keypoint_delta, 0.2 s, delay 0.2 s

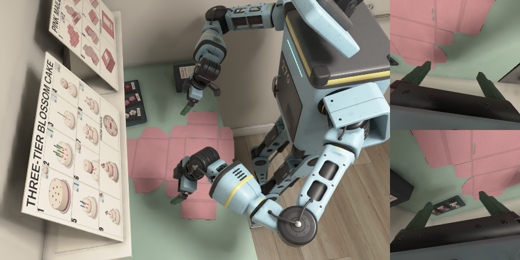R -49 1024 842, -46 89 1, -3 -1 -100, 110. L -71 1022 463, -46 89 2, -5 0 -100, 110. Base. Camera 1184, 0 83 56, 100 0 0

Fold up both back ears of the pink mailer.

R490521503499499461500500541 L492521500502501540498500461
